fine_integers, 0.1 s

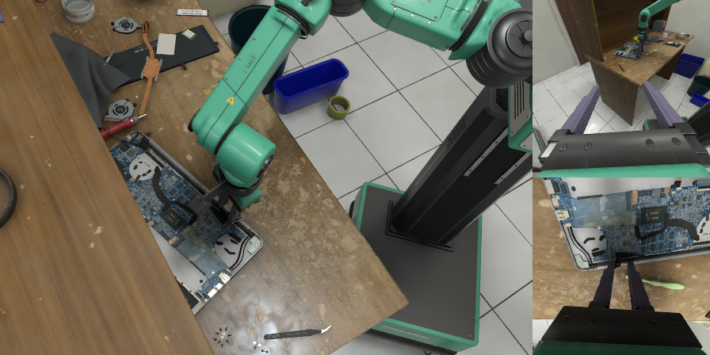R 260 -540 45, -6 -10 -99, -63 -77 12, 22. L 457 85 254, -4 -94 -34, -100 3 6, 80. Camera 645 -463 878, -49 -3 -87, -24 97 10
26037,-53992,4512,28460,-10193,-397,2217,45655,8546,25393,14587,-14348,9554,8000

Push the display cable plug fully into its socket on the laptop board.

26126,-53778,4787,26036,-13268,-785,2217,45650,8535,25398,14574,-14349,9567,8000
